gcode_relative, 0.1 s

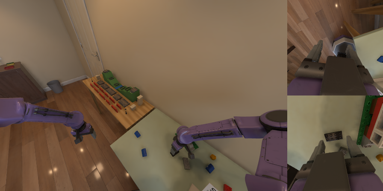R 368 -267 53, 0 -1 -100, 40 -92 1, 68. L 475 324 141, 0 0 -100, 9 -100 0, 73. Base. Camera 135 -9 770, 75 -8 -65, -11 -99 0

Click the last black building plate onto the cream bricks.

G4 P0
